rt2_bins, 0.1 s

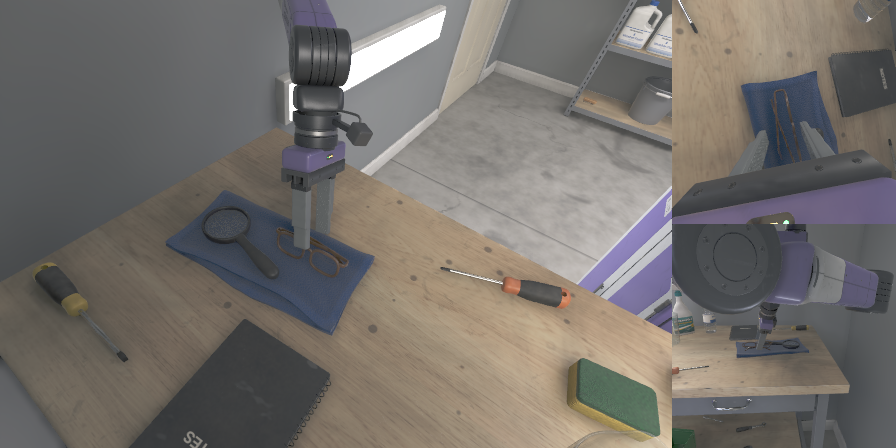R 326 549 55, -24 30 -92, -9 94 33, 55. Camera 81 865 499, 37 -58 -72, -79 -60 8

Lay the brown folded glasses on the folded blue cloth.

0 132 124 148 128 128 128 127
